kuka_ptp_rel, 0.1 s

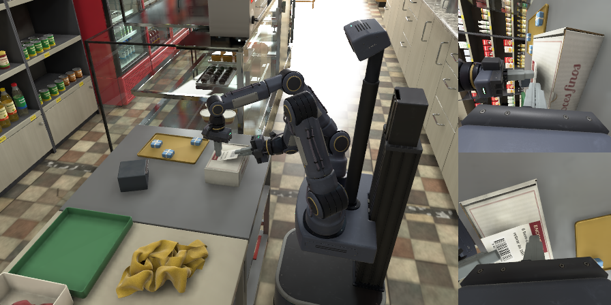R joints -33 44 -10 67 -12 78 -53, 526 -17 786, 0 0 -100, 99 -14 0, 0. L joints -52 36 4 126 -109 71 50, 441 -22 797, 95 7 -30, -30 -1 -95, 0. Torso joints 251. Base. Camera 89 1261 1661, 25 -80 -54, -96 -27 -3

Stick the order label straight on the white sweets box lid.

R: PTP_REL {A1 -0.01, A2 0.03, A3 -0.07, A4 0.07, A5 0.05, A6 -0.11, A7 -0.03}
L: PTP_REL {A1 0.00, A2 -0.04, A3 0.01, A4 0.06, A5 0.00, A6 -0.01, A7 0.04}
L: GRIP(0.5)
